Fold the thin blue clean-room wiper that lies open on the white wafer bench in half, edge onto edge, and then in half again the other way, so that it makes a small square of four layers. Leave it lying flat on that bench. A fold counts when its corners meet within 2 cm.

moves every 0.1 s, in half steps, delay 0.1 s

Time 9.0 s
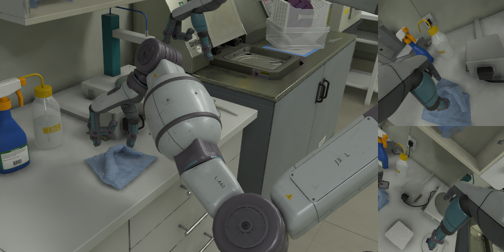C527 R501587544501600500411501546085t521486652i522629653m508555593e600545620 L458628485501600500600499501041t522484653i521400654m509446593e534617390

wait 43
L499512497i500499500
L498524496t500501500i500498500e506502490
L499534494500502500500
L498534496i500499500
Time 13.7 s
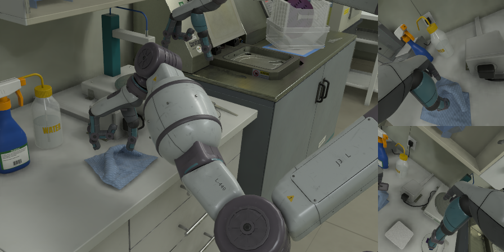C527 R501587544501600500411501546085t521486652i522629653m508555593e600545620 L458631485501600500600499501042t522485653i521399654m509446593e535618390

L498534496
L498528499
L498522499
L500518500
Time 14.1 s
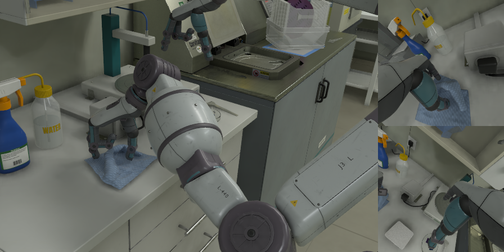C527 R501587544501600500411501546085t521486652i522629653m508555593e600545620 L458638484501600500600499501042t522485653i521399654m509446593e537619388

L500514500
L501512498
L500512500499502497500
L500512500t499500500
